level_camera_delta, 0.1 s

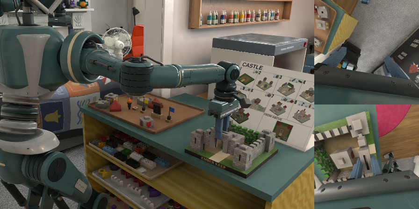R 221 419 917, 1 100 0, -68 1 -73, 24. L -493 220 1604, 0 100 0, -93 0 38, 110. Base. Camera 1322, 1 33 94, 100 -2 0

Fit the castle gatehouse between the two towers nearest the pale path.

R500505500500500500493 L500500500 B500500500
